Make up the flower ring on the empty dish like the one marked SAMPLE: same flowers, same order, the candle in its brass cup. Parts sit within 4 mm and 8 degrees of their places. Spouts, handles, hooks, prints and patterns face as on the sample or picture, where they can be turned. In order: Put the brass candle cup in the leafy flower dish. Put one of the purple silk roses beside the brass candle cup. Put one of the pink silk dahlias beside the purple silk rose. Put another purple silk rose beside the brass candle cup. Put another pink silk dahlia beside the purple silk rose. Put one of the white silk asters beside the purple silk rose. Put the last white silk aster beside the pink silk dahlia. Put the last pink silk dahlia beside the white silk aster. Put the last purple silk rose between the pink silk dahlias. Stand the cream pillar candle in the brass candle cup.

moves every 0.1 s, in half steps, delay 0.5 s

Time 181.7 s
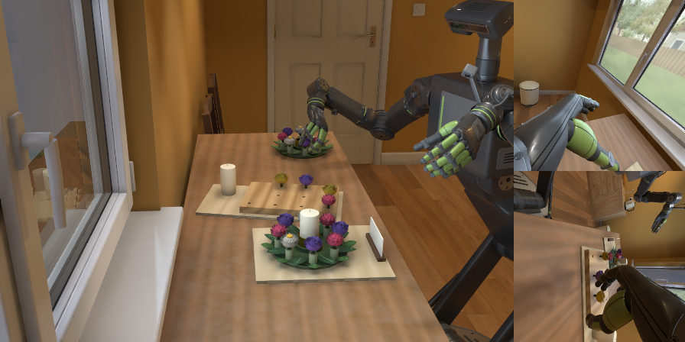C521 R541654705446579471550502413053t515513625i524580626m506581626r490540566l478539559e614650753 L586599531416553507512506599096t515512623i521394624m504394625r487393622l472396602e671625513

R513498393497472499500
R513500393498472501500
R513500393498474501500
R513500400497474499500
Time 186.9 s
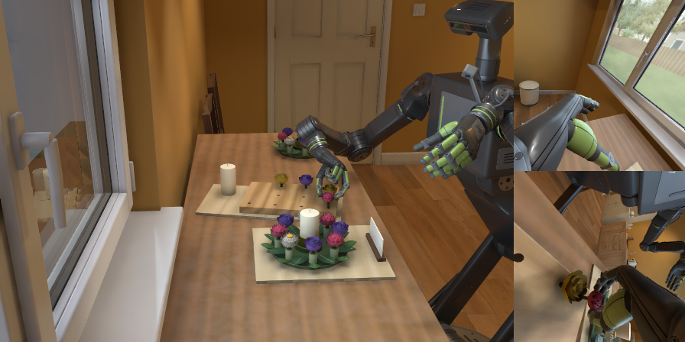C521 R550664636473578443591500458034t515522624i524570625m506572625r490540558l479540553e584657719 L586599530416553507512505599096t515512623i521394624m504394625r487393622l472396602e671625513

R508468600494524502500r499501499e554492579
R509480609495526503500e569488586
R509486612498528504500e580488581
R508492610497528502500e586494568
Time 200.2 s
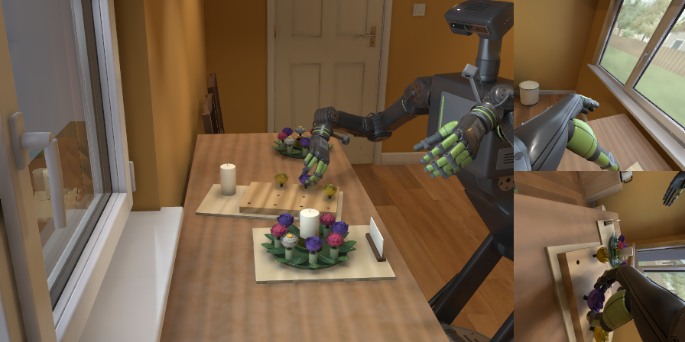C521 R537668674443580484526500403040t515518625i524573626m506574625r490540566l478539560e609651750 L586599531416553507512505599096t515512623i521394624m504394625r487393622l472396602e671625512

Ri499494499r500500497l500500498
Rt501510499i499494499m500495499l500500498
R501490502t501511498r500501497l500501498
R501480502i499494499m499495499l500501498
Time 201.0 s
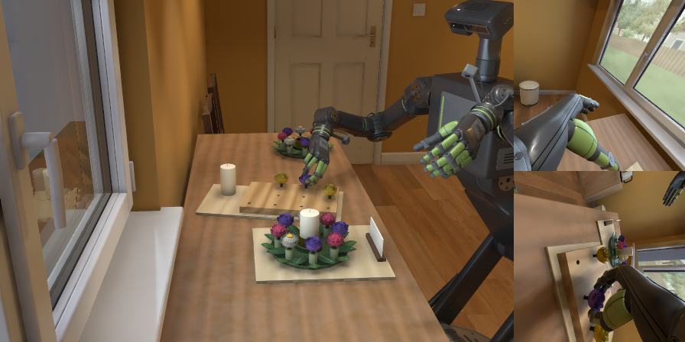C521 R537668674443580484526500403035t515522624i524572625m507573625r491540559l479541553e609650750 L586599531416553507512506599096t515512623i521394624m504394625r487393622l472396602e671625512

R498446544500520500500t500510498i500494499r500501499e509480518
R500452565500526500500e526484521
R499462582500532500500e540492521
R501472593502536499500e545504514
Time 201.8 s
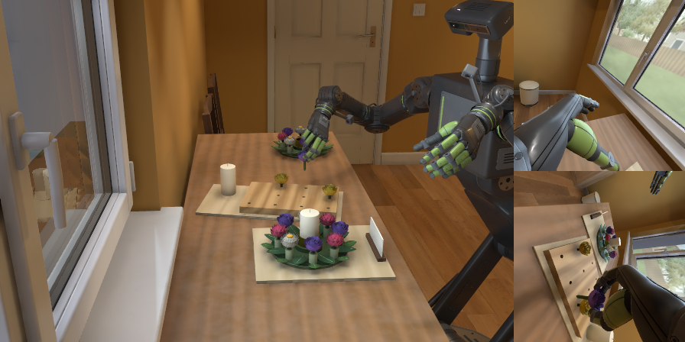C521 R536650688440580495507499400033t514523624i524570625m506572625r490542556l478542550e611644756 L586599531416553507512505599096t515512623i521394624m504394625r487393622l472396602e671625513

R507498594502538499500t501510498m500495499r500501500
R509500590502538499500
R512500588502538499500
R515498588503538501500
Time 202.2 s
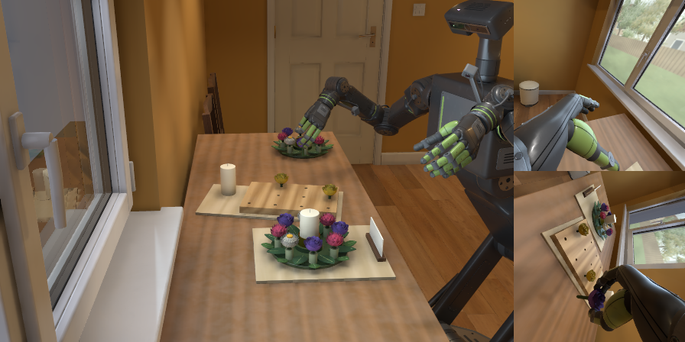C521 R537646709441580511480499402033t514523624i524570625m506572625r490542556l478542550e622648757 L586599531416553507512506599096t515512623i521394624m504394625r487393622l472396602e671625512

R517500587501538502500
R517500584500538500500
R521498582502536499500
R525498582502536499500
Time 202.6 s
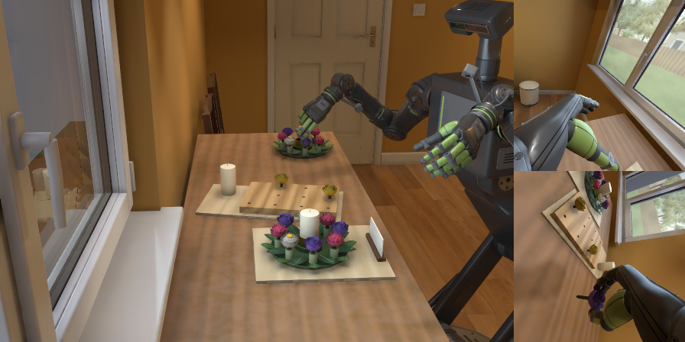C521 R539646729447581527453499412033t514523624i524570625m506571625r490543556l478542550e629652755 L586599531416553507512506599096t515512623i521394624m504394625r487393622l472396602e671625512

R528500579502538499500
R529500577502538499500
R529500577503538501500
R532504577500538500500
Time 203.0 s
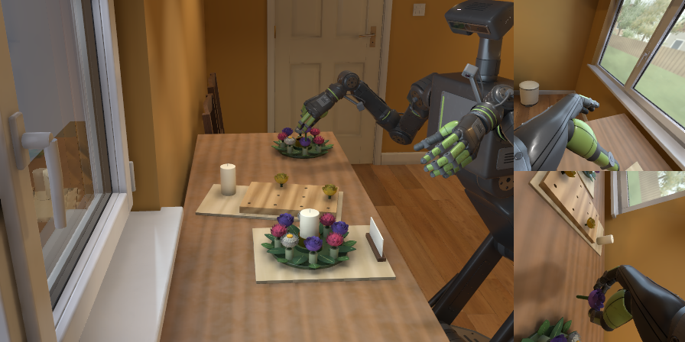C521 R543646748456580541431499428032t514523624i524570625m506571625r490543556l478542550e635654753 L586599531416553507512506599096t515512623i521394624m504394625r487393622l472396602e671625512

R535508575500536500500
R536512572502536499500
R534518566502534499500
R530524560503532501500
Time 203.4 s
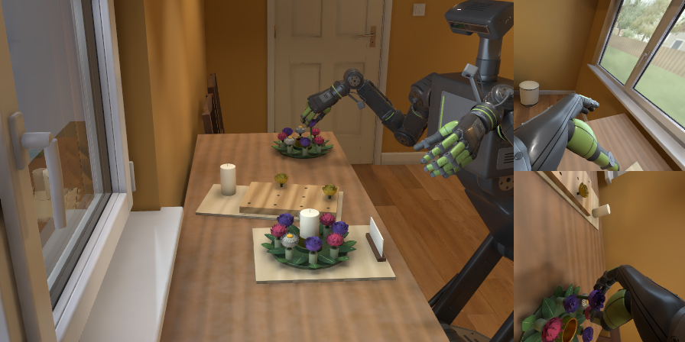C521 R550647766470580551414500449032t514523624i524570625m506571625r490543556l478542550e639656752 L586599531416553507512506599096t515512623i521394624m504394625r487393622l472396602e671625512

R525532548501526502500
R520538535500520500500
R513534520502514499500
R507528507502508499500
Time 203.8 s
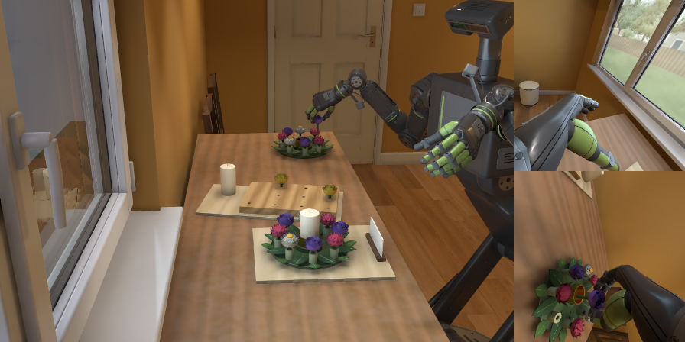C521 R558650782484581557404500474032t514523624i524570625m506571625r490543556l478542550e643657750 L586599531416553507512506599096t515512623i521394624m504394625r487393622l472396602e671625512

R501514502
R499504498500502500500
hold
hold
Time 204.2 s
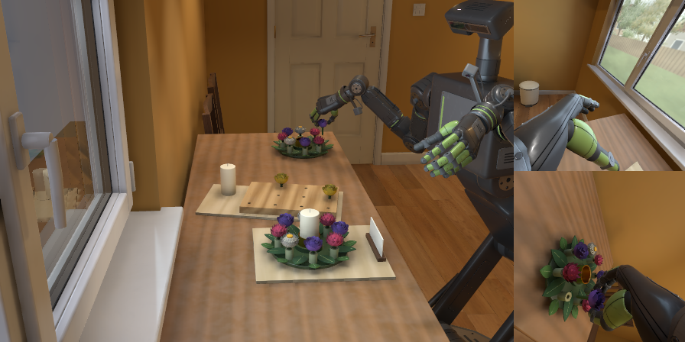C521 R563657790493580559401500489032t514523624i524570625m506571625r490543556l478542550e646661746 L586599531416553507512506599096t515512623i521394624m504394625r487393622l472396602e671625512

hold
hold
hold
R499498498
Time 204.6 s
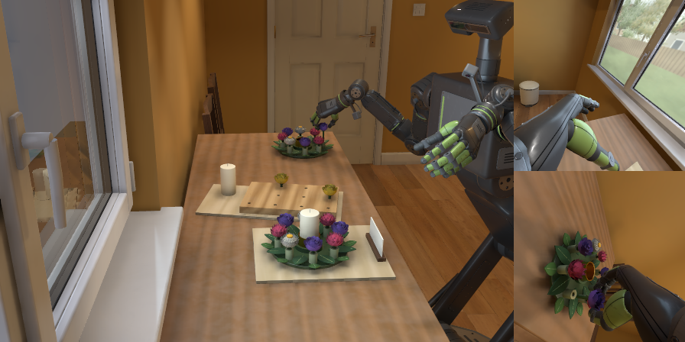C521 R563659790495580559400500491032t514523624i524570625m506571625r490543556l478542550e647662745 L586599531416553507512506599096t515512623i521394624m504394625r487393622l472396602e671625512

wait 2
R498500497
R497504495
R498510497
R499516498
R500518500
R500518500
R500520500
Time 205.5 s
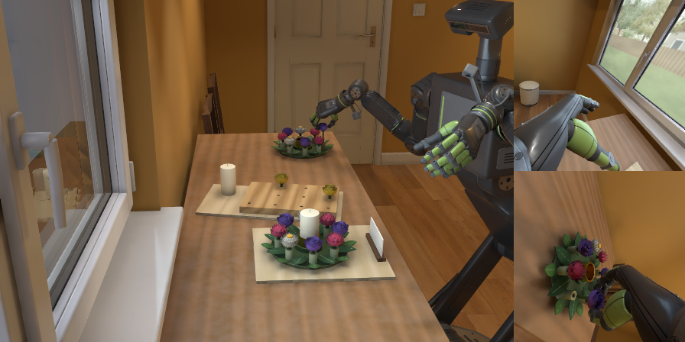C521 R563660790495580559400500491032t514523624i524570625m506571625r490543556l478542550e647662745 L586599531416553507512506599096t515512623i521394624m504394625r487393622l472396602e671625512

R499520498
R499514498
R500510500
hold
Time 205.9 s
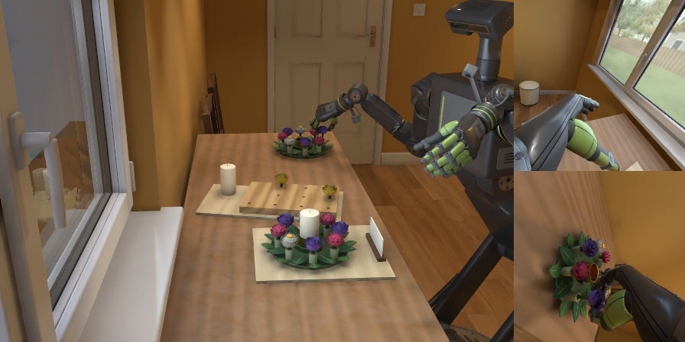C521 R563664790495580559400500491032t514523624i524570625m506571625r490543556l478542550e648663743 L586599531416553507512506599096t515512623i521394624m504394625r487393622l472396602e671625512

hold
hold
Rt501505499i499497499m500498499
Rt499500500i500499500m500499500
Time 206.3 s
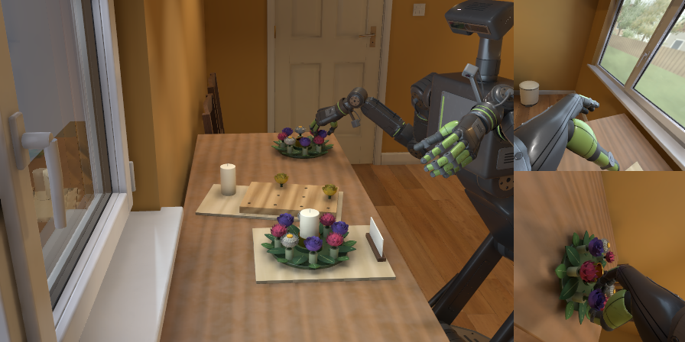C521 R563667790495580560400500491032t514523624i524570625m506571625r490543556l478542550e649664741 L586599531416553507512506599096t515512623i521394624m504394625r487393622l472396602e671625512

Rt500498500i500502500m500502500
Rt500496500i500505500m500505500
Rt500490500i500512500m500511500r500499502l500499501
Rt501485500i500516500m500515500r500500504l501498505
Rt501488500i500512500m500511500r500499505l500498504
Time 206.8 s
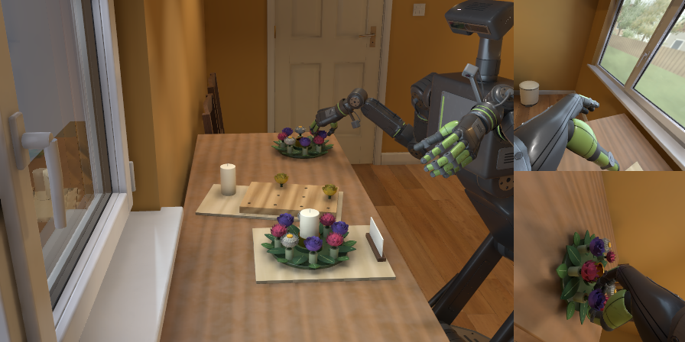C521 R563668790495580559400500491033t514522624i524570625m506571625r490543556l478542550e649664741 L586599531416553507512506599096t515512623i521394624m504394625r487393622l472396602e671625512

Rr500497505l501498504
Rt500498500r500497504l500499504
Rr500498503
Rr500500502l500500503
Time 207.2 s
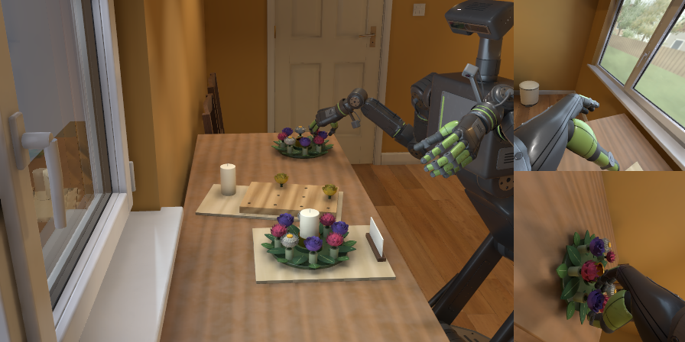C521 R563668790495580559400500491054t514513624i524581625m506582625r490542558l478541552e649664741 L586599531416553507512506599096t515512623i521394624m504394625r487393622l472396602e671625512

Rr500500502
R499494498
R501484497r500500501
R500474500
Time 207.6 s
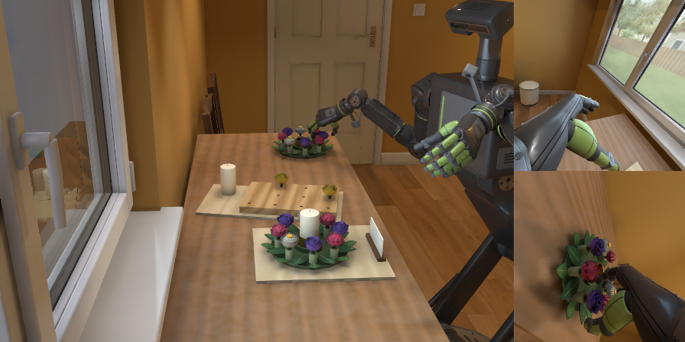C521 R563668790495580559400500491066t515506624i524587625m506587625r490540564l478539557e649664741 L586599531416553507512506599096t515512623i521394624m504394625r487393622l472396602e671625512

R500466500
R493460490500498500500
R481456474
R465460458501496502500
R452470438501494502500
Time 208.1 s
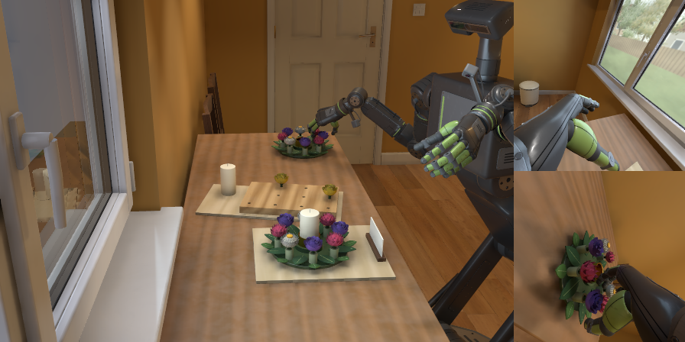C521 R563666790495580559400500491066t515506624i524587625m506587625r490540565l479539559e648663743 L586599531416553507512506599096t515512623i521394624m504394625r487393622l472396602e671625512

R443478425500494500500
R435482416502492499500
R430488412502492499500
R431492409500492500500
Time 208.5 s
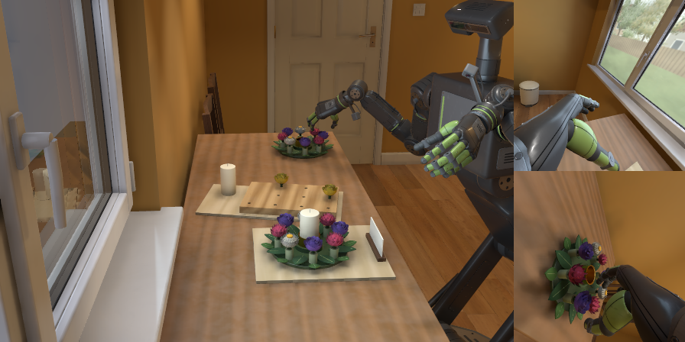C521 R560657786494580560400499490066t515506624i524587625m506587625r490540566l479539559e644661747 L586599531416553507512506599096t515512623i521394624m504394625r487393622l472396602e671625512

R432492411501492502500e431488505
R432494411501492502500
R432494411500492500500
R432496411500492500500
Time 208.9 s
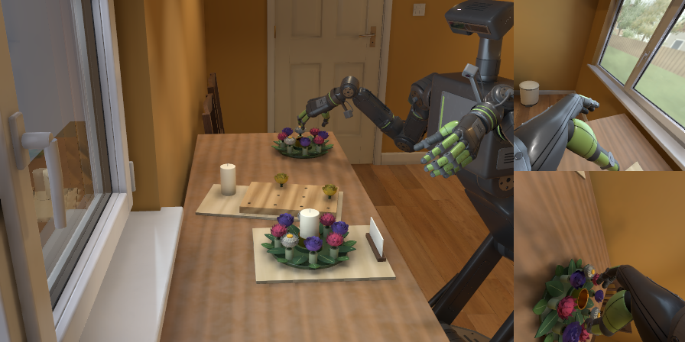C521 R547653770490579560401500485066t515506624i524587625m506587625r490540566l479539559e633658750 L586599531416553507512506599096t515512623i521394624m504394625r487393622l472396602e671625512

R432496411501490502500
R432496411501490502500
R432494408498490501500
R432496408498492501500
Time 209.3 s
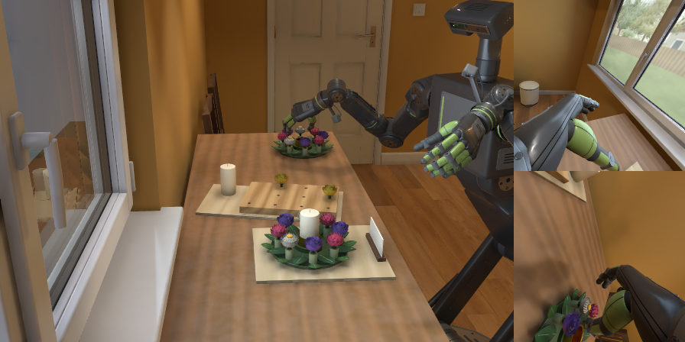C521 R532652751487579560402500480066t515506624i524587625m506587625r490540566l479539559e617654751 L586599531416553507512506599096t515512623i521394624m504394625r487393622l472396602e671625512

R432496408501490502500
R431496409501490502500
R432494411501490502500
R433494410500490500500
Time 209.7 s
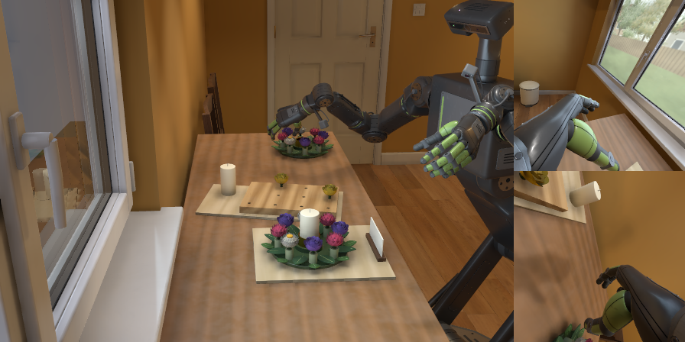C521 R517651732483578561403500474066t515506624i524587625m506587625r490540566l479539559e599650746 L586599531416553507512506599096t515512623i521394624m504394625r487393622l472396602e671625512

R433494410498490501500
R433494410499492503500
R437496415501492502500
R442496423501492502500
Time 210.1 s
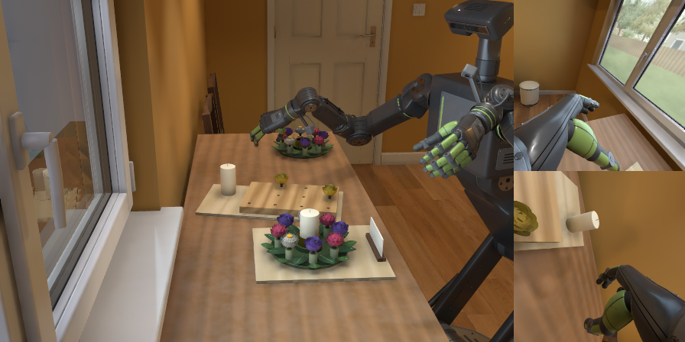C521 R502650712480577560405500468066t515506624i524587625m506587625r490540566l479539559e583649731 L586599531416553507512506599096t515512623i521394624m504394625r487393622l472396602e671625512

R450496435499492503500
R458496444
R466498455500496500500
R476498468500496500500
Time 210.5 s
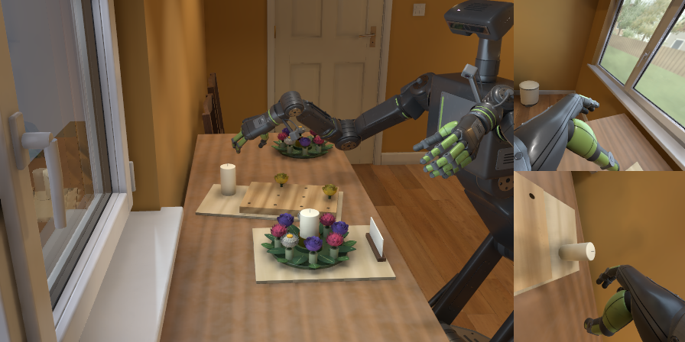C521 R487649693476577559407500463066t515506624i524587625m506587625r490540566l479539559e572646713 L586599531416553507512505599096t515512623i521394624m504394625r487393622l472396602e671625512

R485498481
hold
hold
hold
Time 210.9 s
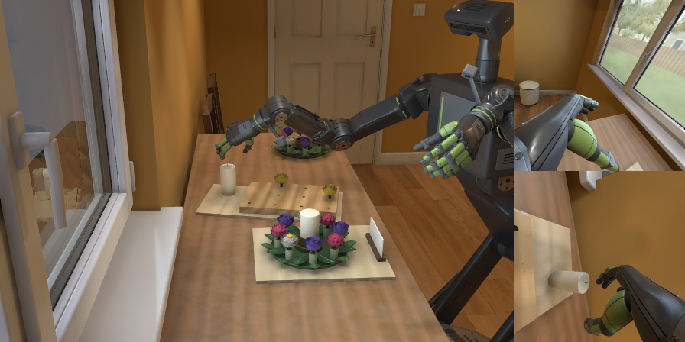C521 R477648679474577559409500459066t515506624i524587625m506587625r490540566l479539559e566641701 L586599530416553507512505599096t515512623i521394624m504394625r487393622l472396602e671625512

hold
hold
R503498505
hold
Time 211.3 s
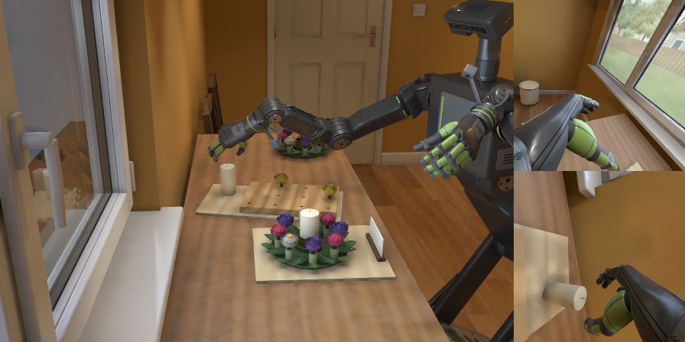C521 R474648675473577558409500458066t515506624i524587625m506587625r490540566l479539559e565639698 L586599530416553507512505599096t515512623i521394624m504394625r487393622l472396602e671625512

hold
hold
R503518501
R502538503500498500500
R502548503
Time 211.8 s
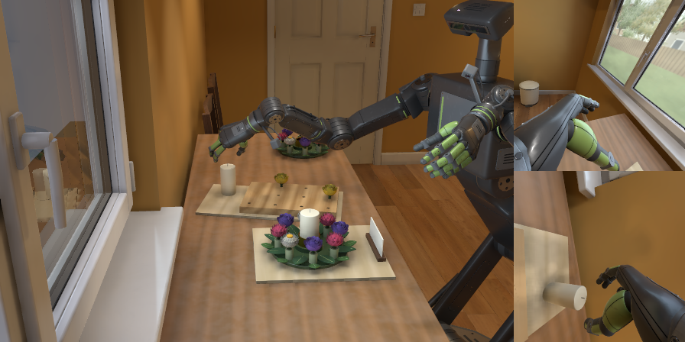C521 R474648676473577558409500458066t515506624i524587625m506587625r490540566l479539559e565640699 L586599530416553507512505599096t515512623i521394624m504394625r487393622l472396602e671625512

R502546503
R501538502
R501528502
R503512501
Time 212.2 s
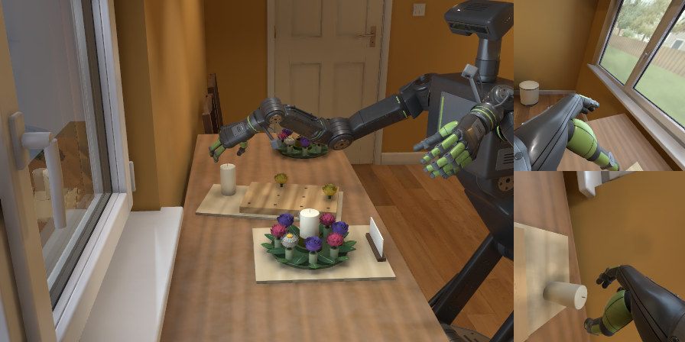C521 R474651676473577558409500458066t515506624i524587625m506587625r490540566l479539559e566641699 L586599530416553507512505599096t515512623i521394624m504394625r487393622l472396602e671625512

hold
R501498502
hold
Rt500507500i500493500m500494500
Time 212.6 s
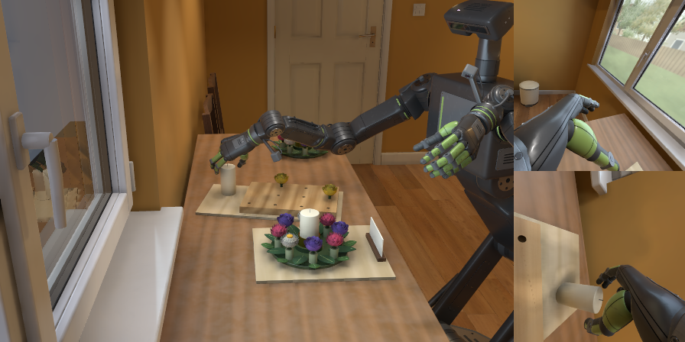C521 R474660676472577558410500457066t515506624i524587625m506587625r490540566l479539559e568645700 L586599530416553507512505599096t515512623i521394624m504394625r487393622l472396602e671625512

Rt500513500i500487500m500488500
Rt500513500i500488500m500488500
Rt500503500i500499500m500499500
Rt501507500i499498500m500499500r500501499l500500499
Rt501514498i499495499m500496499r500500497l501500497
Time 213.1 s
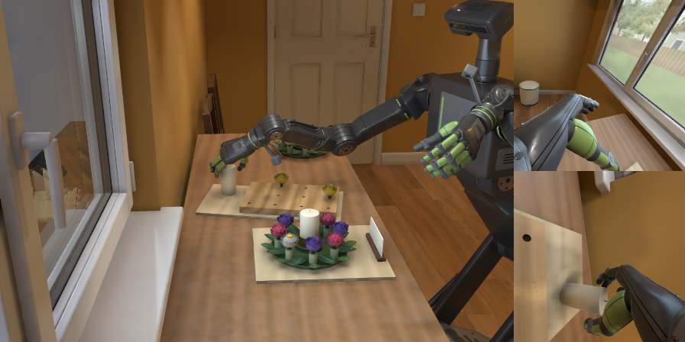C521 R474662676472577558410500457064t515507624i524586625m506586625r490540566l479539559e569645700 L586599530416553507512505599096t515512623i521394624m504394625r487393622l472396602e671625512

Rt501516497i499492499m500493498
Rt501517497i499489499m500491498r500500497
Rr500500497l501501498
Rl501501498
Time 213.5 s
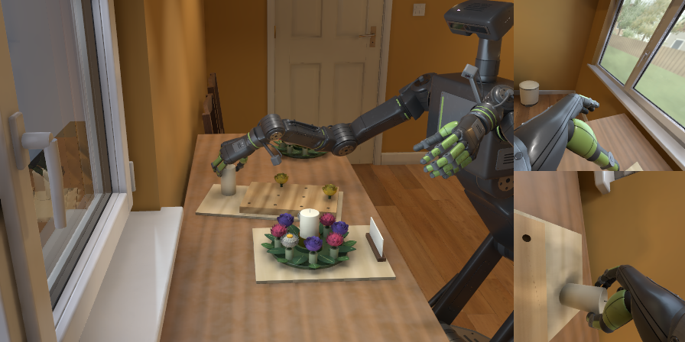C521 R474661676472577558410500457047t515516624i524578625m506579625r490540565l478539559e569645700 L586599530416553507512505599096t515512623i521394624m504394625r487393622l472396602e671625512

Rr500500497l500500498
R503496501m500493499r500500497l500500498
R501488502
R501478502
R501466502t501515497i500491498m500494498r499501498l500501498
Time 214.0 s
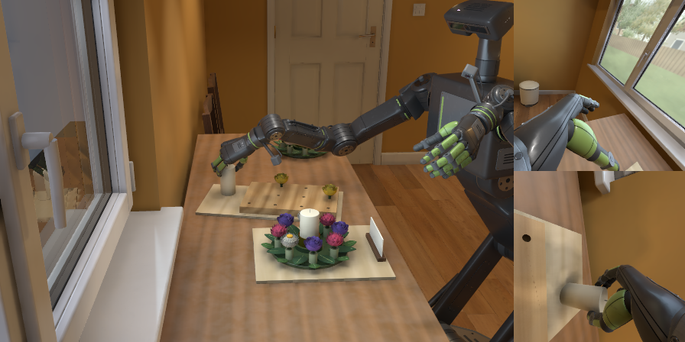C521 R474661676472577558410500457043t515518624i523577626m506576625r490540561l479540555e569645700 L586599530416553507512505599096t515512623i521394624m504394625r487393622l472396602e671625512

R502456503t501514497i500492498
R507444510t501514498
R513438520i499492499m500494499r500502499l500501499
R526438540500502500500t501517497i499491499m500493499
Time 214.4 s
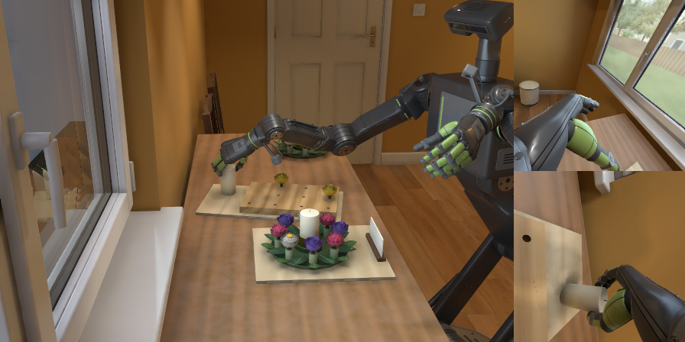C521 R474660676472577558410500457043t515518624i523577626m506576625r491540558l479540553e568645700 L586599530416553507512505599096t515512623i521394624m504394625r487393622l472396602e671625512

R538446561500504500500
R548460581500504500500r500501500
R555472591500504500500t501516497
R559482597500506500500
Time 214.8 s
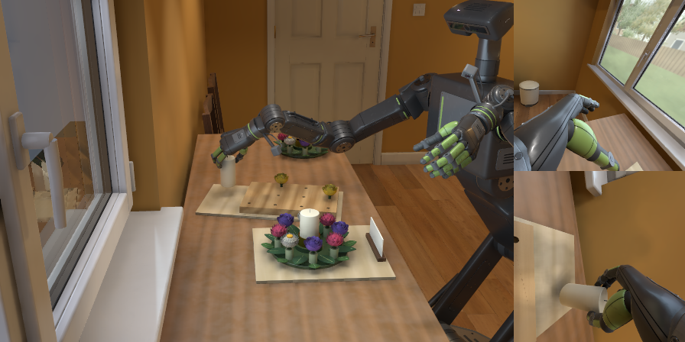C521 R475651677472577558410500457044t515518624i524577625m506576625r490541557l479541551e566641701 L586599530416553507512505599096t515512623i521394624m504394625r487393622l472396602e671625512

R561490596
R561494596500504500500t501515497i499492499m500494498
R561496596499506498500
R559498597499506498500
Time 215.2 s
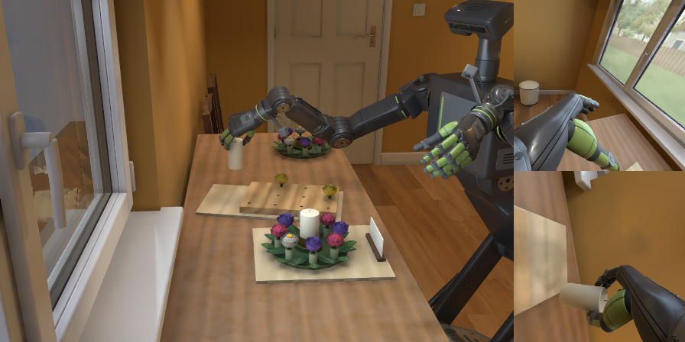C521 R483641691473577558409499459043t515518624i524577625m506576625r490542556l478541551e570642714 L586599530416553507512505599096t515512623i521394624m504394625r487393622l472396602e671625512

R558500596502506499500
R560498595
R561496596500504500500
R560496595499506498500
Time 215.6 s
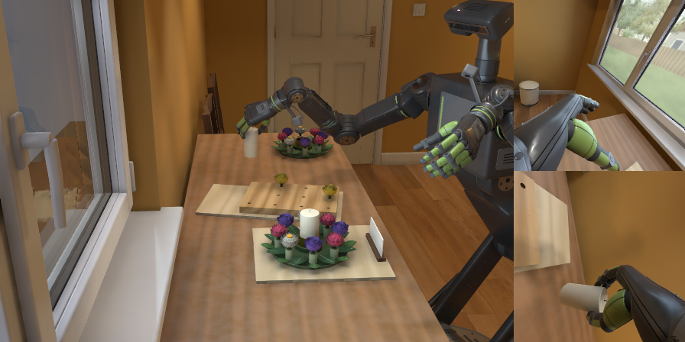C521 R496639711475577559408499462043t515518624i524577625m506576625r490543556l478541551e580645731 L586599531416553507512505599096t515512623i521394624m504394625r487393622l472396602e671625512

R559496593e568510534
R560496595500506500500e566520521
R560496595e563526511
R560496595502506499500
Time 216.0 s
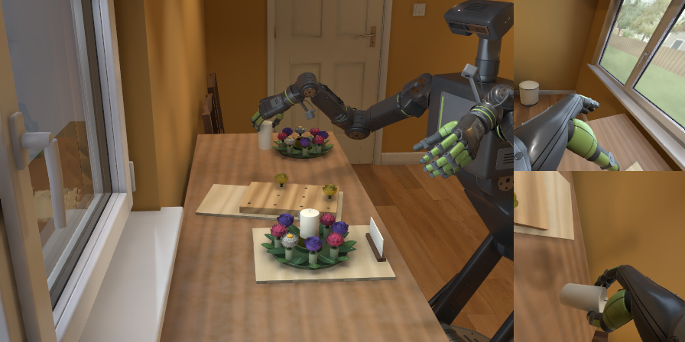C521 R508640732477576560406499465043t515518624i524577625m507577625r490543556l478541551e595644747 L586599531416553507512506599096t515512623i521394624m504394625r487393622l472396602e671625512

R560496595502506499500
R560496595502506499500
R560498595500506500500
R554504586t502516497i498491498
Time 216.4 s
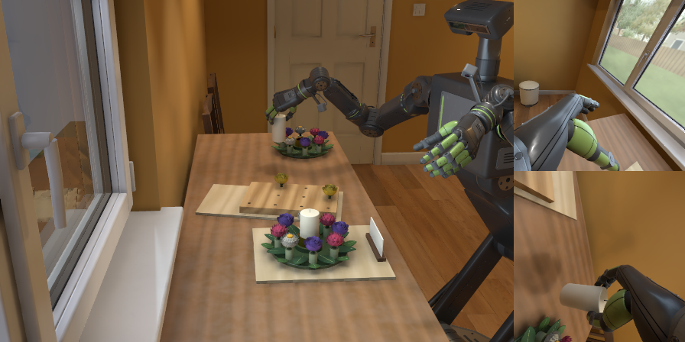C521 R521640752479577560405499468043t515518624i524577625m507577625r490543556l478541551e610648753 L586599531416553507512506599096t515512623i521394624m504394625r487393622l472396602e671625512

R547514575502504499500
R536526555502504499500
R524536537
R513534520
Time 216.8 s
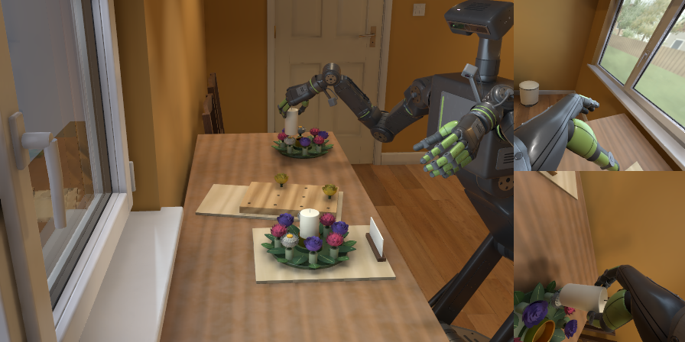C521 R534640773481577561404499471043t515518624i524577625m507577625r490543556l478541551e620653753 L586599531416553507512506599096t515512623i521394624m504394625r487393622l472396602e671625512

R507526507
R503514501t501517497i499490499m499493499
R501502497
hold
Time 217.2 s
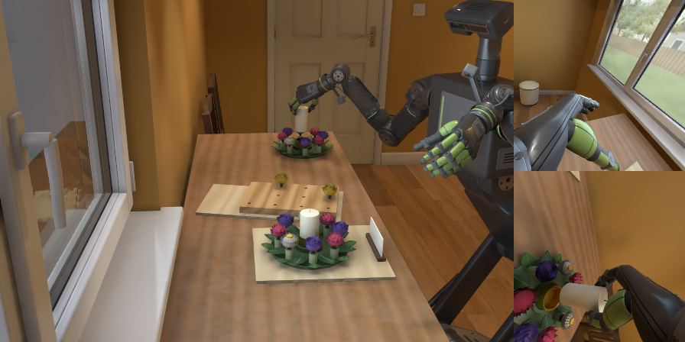C521 R543644788483577561404500473043t516518624i523577625m506576625r490543556l478541551e626657751 L586599531416553507512506599096t515512623i521394624m504394625r487393622l472396602e671625512

Rm500493498
hold
Rt500516497i500491499
R501496497
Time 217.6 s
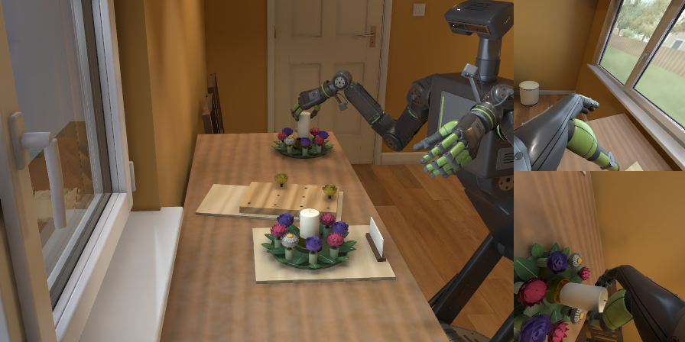C521 R544650790483577562404500474043t516518624i523577625m506576625r490543556l478541551e628658749 L586599531416553507512506599096t515512623i521394624m504394625r487393622l472396602e671625512

R499496496
Rt500515498m500494499
R498496497
Ri499492499
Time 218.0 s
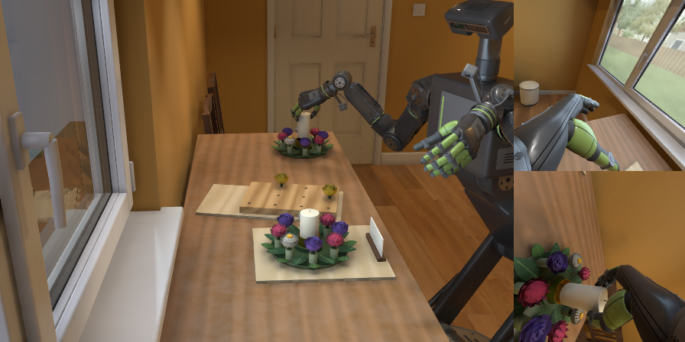C521 R544650790483577562404500474043t516518624i523577625m506576625r490543556l478541551e628658749 L586599531416553507512506599096t515512623i521394624m504394625r487393622l472396602e671625512

Rt500514498
Rt500513498i499493499m500495499
R501500497497502499500t500512498
R501504494
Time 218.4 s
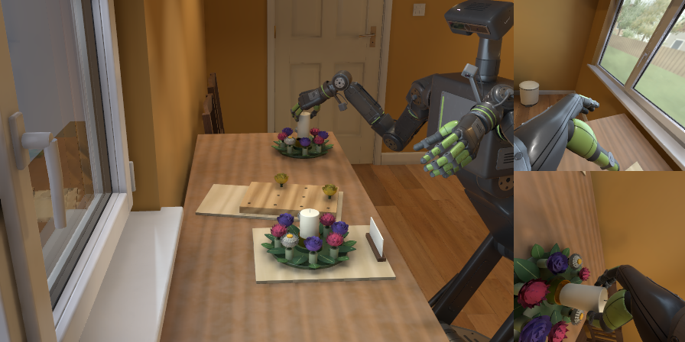C521 R544650789483577562404500474043t515518624i524577625m506576625r490543556l478541551e628658749 L586599531416553507512506599096t515512623i521394624m504394625r487393622l472396602e671625512

R499508496
R501512497
R502516499
R502520499
R502518499
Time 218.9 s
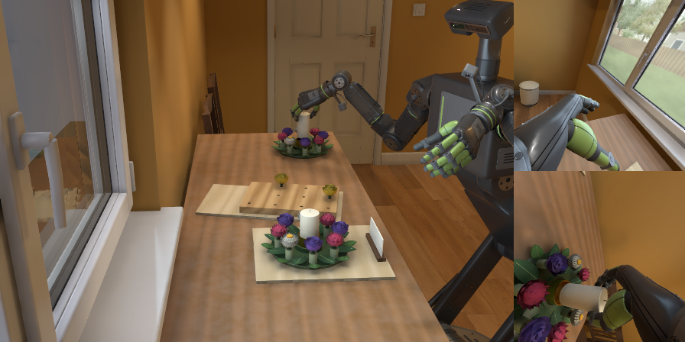C521 R543650789484578561403500475044t515518625i524577626m506576625r490543556l478541551e628659749 L586599531416553507512506599096t515512623i521394624m504394625r487393622l472396602e671625512

R502518499
R502518499
R502516499
R501510497
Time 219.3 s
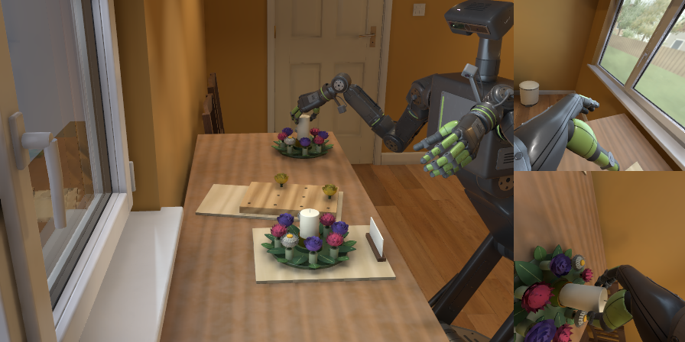C521 R543653789484578561403500475044t515518625i524577626m506576625r490543556l478541551e629660747 L586599531416553507512506599096t515512623i521394624m504394625r487393622l472396602e671625512

R501506497
hold
hold
hold
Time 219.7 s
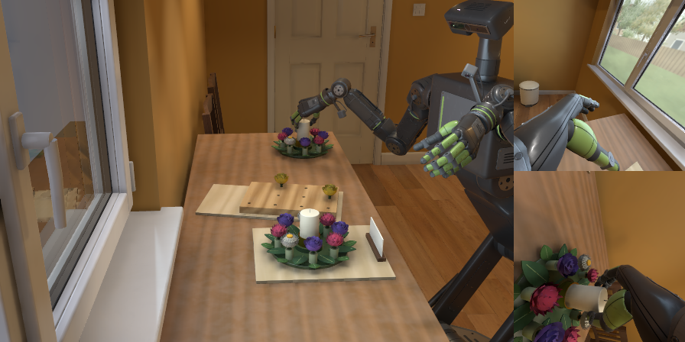C521 R543658789484578561403500474044t515518625i524577626m506576625r490543556l478541551e630662746 L586599531416553507512506599096t515512623i521394624m504394625r487393622l472396602e671625512

R502498499t501507499i499496499m500497499
Rt500501500i500499500m500499500
Rt500498500i500502500m500502500
Rt500497500i500504500m500504500
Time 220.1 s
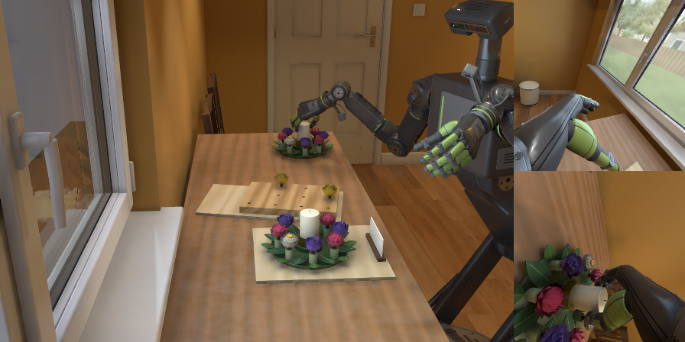C521 R543660789484578561403500475044t515518625i524577626m506576625r490543556l478541551e631662745 L586599531416553507512506599096t515512623i521394624m504394625r487393622l472396602e671625512

Rt500492500i500508500m500508500r500499501l500499501
Rt500487500i500511500m500513500r500499504l501497503
Rt500490500m500509500l500499504
Rr500499507l500499503
Rl500501504
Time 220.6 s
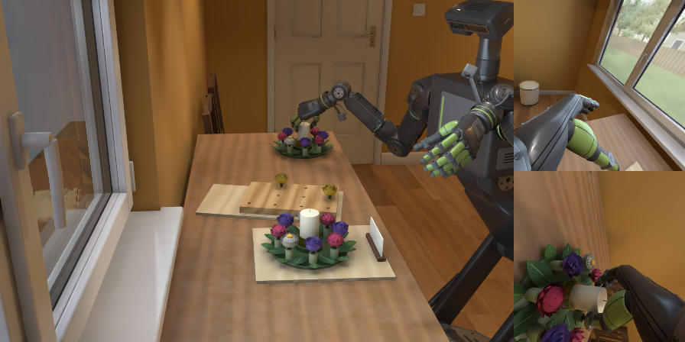C521 R544660789484578561403500474048t515516625i524579625m506579625r490543556l478541551e631663745 L586599531416553507512506599096t515512623i521394624m504394625r487393622l472396602e671625512

Rr500499505
R499494498l500500503
R499484498
R500470500
